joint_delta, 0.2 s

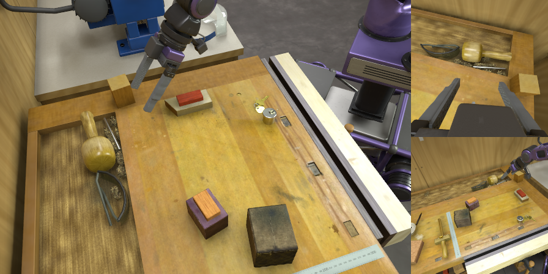R joints -49 46 9 70 -12 27 7, 461 625 114, 35 51 -78, 82 -57 -1, 76. Torso joints 91. Camera 44 1041 649, 33 -54 -78, -88 -47 -5

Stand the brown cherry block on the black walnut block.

R562513527484510502449500
